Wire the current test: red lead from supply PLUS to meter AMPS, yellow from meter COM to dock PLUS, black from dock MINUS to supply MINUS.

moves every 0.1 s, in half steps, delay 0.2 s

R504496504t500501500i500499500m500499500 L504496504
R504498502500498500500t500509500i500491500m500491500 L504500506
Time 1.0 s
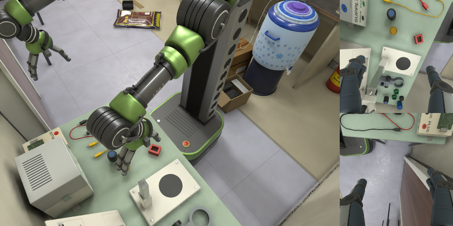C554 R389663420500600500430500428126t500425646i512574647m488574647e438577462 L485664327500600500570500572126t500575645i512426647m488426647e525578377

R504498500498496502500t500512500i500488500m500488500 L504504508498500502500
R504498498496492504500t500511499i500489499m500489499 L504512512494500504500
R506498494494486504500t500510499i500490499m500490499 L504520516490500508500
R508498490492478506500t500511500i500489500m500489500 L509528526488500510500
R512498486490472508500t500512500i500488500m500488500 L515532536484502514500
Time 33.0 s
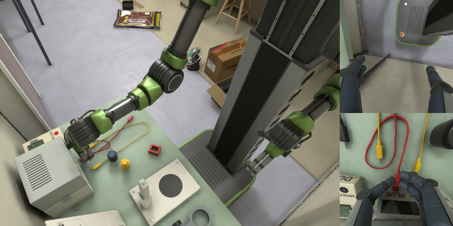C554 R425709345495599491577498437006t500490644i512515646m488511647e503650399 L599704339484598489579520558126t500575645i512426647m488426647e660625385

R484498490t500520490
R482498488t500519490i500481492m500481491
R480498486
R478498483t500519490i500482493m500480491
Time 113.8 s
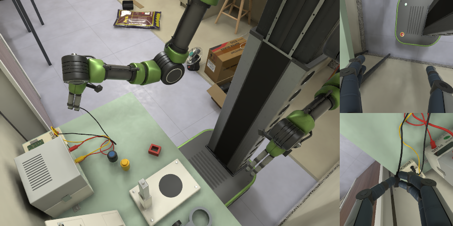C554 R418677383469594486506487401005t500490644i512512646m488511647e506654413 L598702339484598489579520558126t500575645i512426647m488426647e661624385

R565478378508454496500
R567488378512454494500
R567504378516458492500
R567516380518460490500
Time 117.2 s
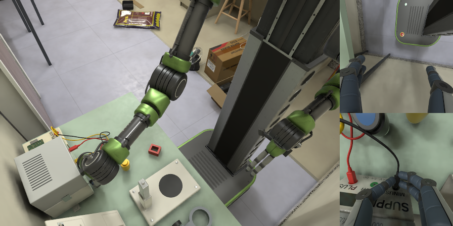C554 R440709323488599499573508433005t500490644i512512646m488511647e505642383 L599702339484598489579520558126t500575645i512426647m488426647e661624385

R482498488498502502500
R480498486
R476498485
R498500500498500502500
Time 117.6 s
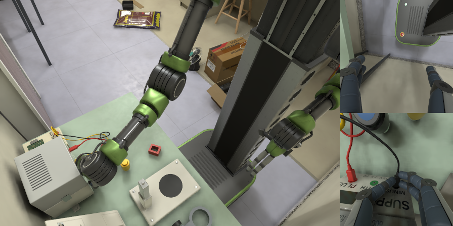C554 R439709323489599500573508433005t500491643i512513646m488511647e504640381 L599702339484598489579520558126t500575645i512426647m488426647e661624385

hold
hold
hold
hold
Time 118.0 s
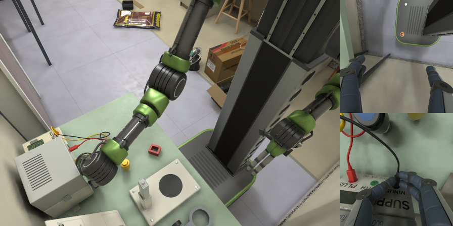C554 R439709323488599500573508432005t500491643i512513646m488512647e504640382 L599702339484598489579520558126t500575645i512426647m488426647e661624385

hold
R500500502
R504500504498500502500
hold
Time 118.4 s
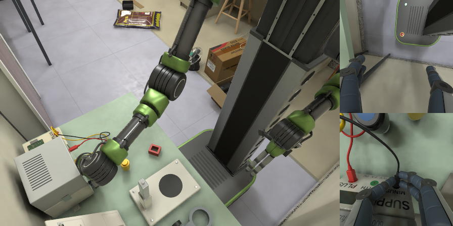C554 R439709323488599500573508432005t500491643i512513646m488512647e505641382 L599702339484598489579520558126t500575645i512426647m488426647e661624385

R504500504t500517492i500485494m500482492
Rt500514494i500488495m500484493
hold
Rt500517492i500486494m500483492
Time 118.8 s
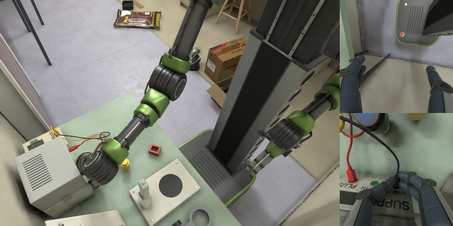C554 R439709323488599499573508432005t500491643i512513646m488512647e505642383 L598702339484598489579520558126t500575645i512426647m488426647e661624385

Rt500519490i500484493m500481491
Rt500516492i500486494m500483492
R504500504t500506497i500495497m500493496
Rt500493501i500504500m500504499
Rt500489502i500508501m500508500
R504498504t500489502i500508501m500509500
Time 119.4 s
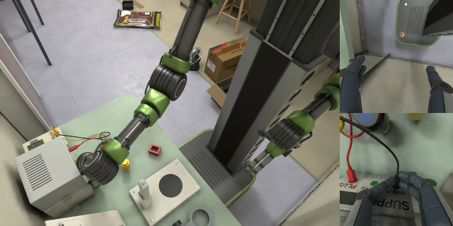C554 R439709323487599499573508432006t500489644i512513646m488512647e506642383 L598702339484598489579520558126t500575645i512426647m488426647e661624385

Rt500493501i500505501m500506500
Rt500498500m500502500
hold
hold
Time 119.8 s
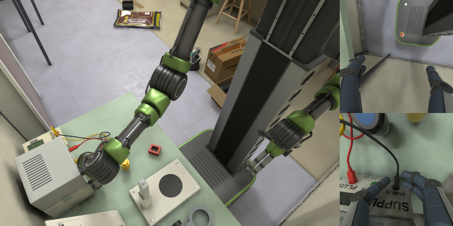C554 R440709323488599499573508432025t500478646i512520647m488520647e506642383 L598702339484598489579520558126t500575645i512426647m488426647e661624385

hold
R502498504
hold
R508496506
R516492506
R532478509
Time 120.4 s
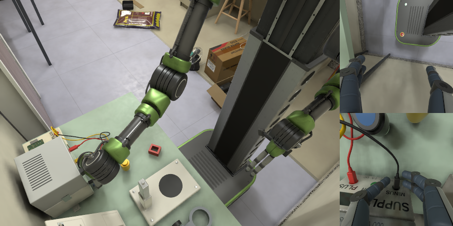C554 R440709323488599499573508432025t500478646i512520647m488520647e506642384 L598702339484598489579520558126t500575645i512426647m488426647e661624385

R550462515
R563440523498502500500
R563414527494506502500
R557392533488510506500
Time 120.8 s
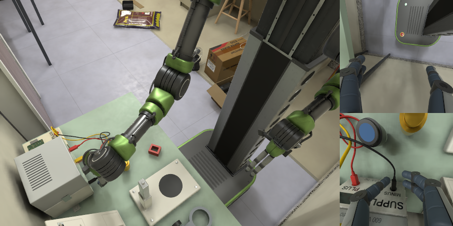C554 R445705325487599499573508432025t500478646i512520647m488520647e509645387 L598702339484598489579520558126t500575645i512426647m488426647e661624385

R547378537478516511500
R539370541472520515500
R533366543468520517500
R529374541470514519500
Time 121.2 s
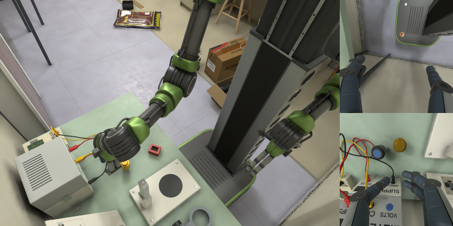C554 R454690329484598493569506428025t500478646i512520647m488520647e516651395 L598702339484598489579520558126t500575645i512426647m488426647e661624385

R523388537474506519500
R517410530482498516500
R513436522490496512500
R506460514496496508500
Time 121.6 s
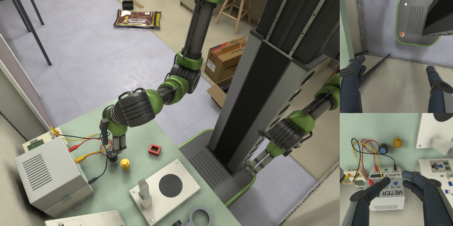C554 R459667336471593476563499422025t500478646i512520647m488520647e521655402 L598702339484598489579520558126t500575645i512426647m488426647e661624385

hold
hold
hold
hold
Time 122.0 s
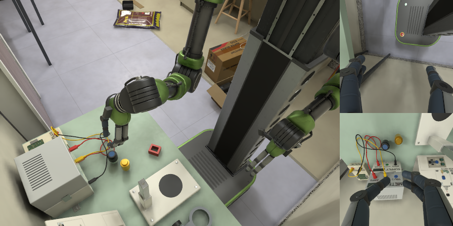C554 R460660338468591473564500423025t500478646i512520647m488520647e523656404 L598702339484598489579520558126t500575645i512426647m488426647e661624385

hold
hold
hold
hold
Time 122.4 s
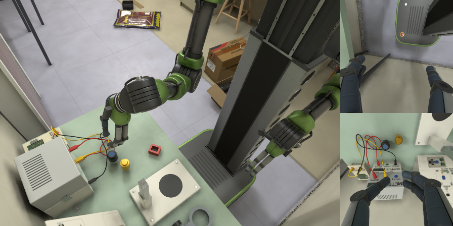C554 R460660338468591473564500423025t500478646i512520647m488520647e523656404 L598702339484598489579520558126t500575645i512426647m488426647e661624385

hold
hold
hold
hold
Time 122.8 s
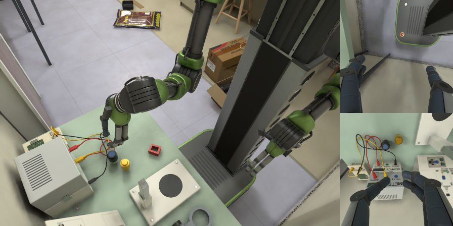C554 R460660338468591473564500423025t500478646i512520647m488520647e523656404 L598702339484598489579520558126t500575645i512426647m488426647e661624385

done
